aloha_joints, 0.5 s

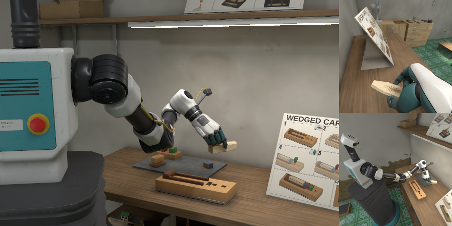R joints 43 22 55 -30 -112 146, 461 -569 941, 17 -48 -86, -94 -33 0, 16, tips 15 25 124, 15 67 125, 6 45 63, -10 42 56, -22 41 51. Torso joints 363. Base. Camera -969 -257 1374, 97 -8 -21, -8 -100 -2
[0.752, 0.391, 0.956, -0.517, -1.963, 2.541, 0.16, 0.015, 0.025, 0.124, 0.015, 0.067, 0.125, 0.006, 0.045, 0.063, -0.010, 0.042, 0.056, -0.022, 0.041, 0.051, 0.363, 0.000, 0.000, 0.000]

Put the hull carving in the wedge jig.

[0.756, 0.386, 0.949, -0.524, -1.963, 2.542, 0.01, 0.016, 0.036, 0.121, 0.017, 0.056, 0.122, 0.007, 0.045, 0.063, -0.010, 0.042, 0.056, -0.021, 0.040, 0.052, 0.363, -0.063, -0.037, -0.056]
